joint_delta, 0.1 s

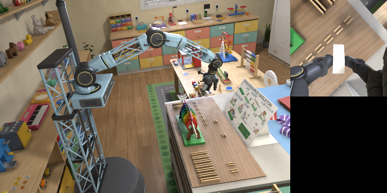R joints -16 67 -3 58 17 67 -46, 850 260 160, -23 17 -96, 61 79 -1, 15, tips 0 -21 175, 30 102 174, 0 18 178, -30 98 176. Torso joints 619. Camera 611 -1371 1071, -12 87 -48, 99 7 -12

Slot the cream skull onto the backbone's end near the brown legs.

R509492501499455546421485t500529486i500507495m500456474r500499500
